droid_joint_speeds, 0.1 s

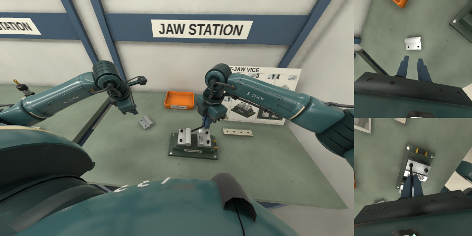R joints 83 9 -83 85 -97 96 119, 447 26 149, -2 -1 -100, -69 -73 2, 5. L joints 33 71 -26 130 -117 96 -6, 406 339 174, 36 11 -93, -70 -62 -35, 24. Torso joints 393. Base. Head 20 46. Camera 105 28 521, 65 24 -72, 35 -94 0

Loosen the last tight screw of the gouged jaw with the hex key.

[-0.06, 0.00, -0.04, -0.01, -0.05, -0.05, -0.01, 1.00, 0.00, 0.00, 0.00, 0.00, 0.00, 0.00, 0.00, 0.78, 0.000, 0.000, 0.000, 0.00, 0.00, 0.00]
